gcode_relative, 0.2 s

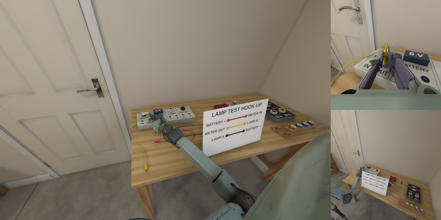R 769 -274 81, 99 11 -8, 11 -99 0, 11. Base. Head -33 36. Camera 229 -48 553, 68 -44 -59, -54 -84 0

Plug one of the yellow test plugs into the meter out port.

G91 G1 X0.3 Y0.1 Z-0.7 A0.0 B0.0 C0.0 S0.1
